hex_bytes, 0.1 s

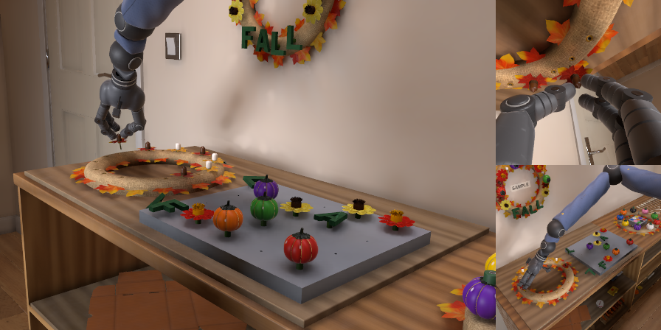R -337 262 1411, -22 79 58, -97 -24 -5, 4, tips 0 -15 176, 15 12 178, -15 11 178. Camera 372, 1 24 97, 100 -3 0

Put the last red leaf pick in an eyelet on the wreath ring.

81A7F48037E18098A0FB980080C7FF800800800800800800
